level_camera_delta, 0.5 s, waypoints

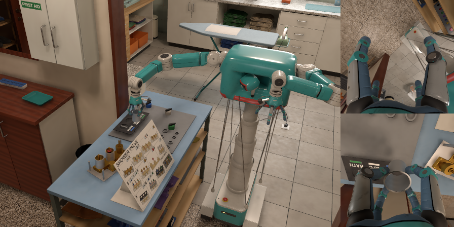R -189 1160 1753, -1 100 0, -86 -1 -51, 47, tips 0 -30 122, 31 0 123, 0 30 123, -30 0 123. L 548 958 1443, 0 100 0, -92 0 39, 126, tips 0 73 123, 73 0 123, 0 -73 123, -73 0 123. Base. Camera 1348, 1 55 83, 100 -2 0

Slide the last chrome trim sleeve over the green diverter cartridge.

R500501498500500500485t500515494i477500491m500477491r522500491 L499501498500500500500r500500500 B627500500
